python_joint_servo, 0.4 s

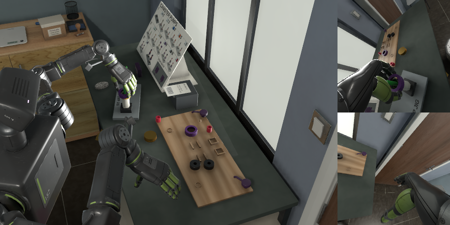R joints 107 19 -76 110 -106 103 -93, 426 -2 281, 0 0 -100, 100 0 0, 96, tips 15 -12 123, 21 106 124, 4 106 125, -13 107 122, -28 104 102. L joints 107 131 -90 95 111 -82 -68, 167 620 124, 6 12 -99, -87 50 1, 48, tips 15 -15 124, 21 -77 125, 4 -79 125, -12 -72 122, -28 -74 109. Torso joints 416. Base. Camera 565 -705 1183, -11 75 -65, 99 15 0
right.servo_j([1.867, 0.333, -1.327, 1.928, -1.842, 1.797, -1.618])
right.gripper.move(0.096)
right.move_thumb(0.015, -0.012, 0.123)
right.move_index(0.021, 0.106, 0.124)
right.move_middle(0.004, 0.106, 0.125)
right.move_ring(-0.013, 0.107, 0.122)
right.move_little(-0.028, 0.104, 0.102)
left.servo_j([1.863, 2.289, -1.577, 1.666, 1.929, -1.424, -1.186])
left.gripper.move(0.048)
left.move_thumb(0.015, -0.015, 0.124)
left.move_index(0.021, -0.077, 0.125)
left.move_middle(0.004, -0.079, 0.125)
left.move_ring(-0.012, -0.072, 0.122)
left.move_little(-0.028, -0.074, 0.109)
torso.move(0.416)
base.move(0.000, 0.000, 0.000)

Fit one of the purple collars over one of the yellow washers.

left.servo_j([1.869, 2.276, -1.598, 1.643, 1.927, -1.412, -1.201])
left.gripper.move(0.033)
left.move_thumb(0.015, -0.027, 0.123)
left.move_index(0.021, -0.070, 0.125)
left.move_middle(0.004, -0.075, 0.125)
left.move_ring(-0.012, -0.073, 0.122)
left.move_little(-0.028, -0.075, 0.109)
